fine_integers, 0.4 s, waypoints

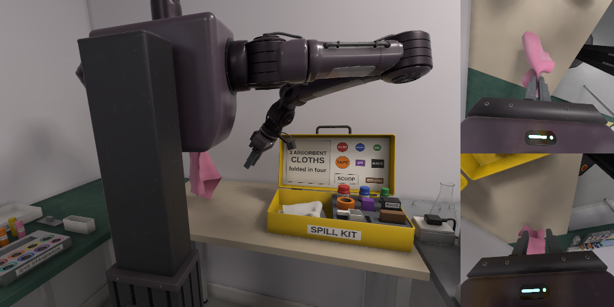R 327 -128 217, 12 54 -83, -97 25 2, 36. L 399 116 302, -1 0 -100, -97 -24 1, 4. Base. Camera -511 -298 450, 94 27 -22, 27 -96 -5
32741,-12831,21735,-16155,20967,5090,3575,39865,11606,30163,24633,-19385,-44,423,0,0,0

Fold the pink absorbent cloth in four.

33469,-6768,20257,-17182,18575,6749,3575,38386,15156,33707,22834,-21486,-5,0,-36,68,5
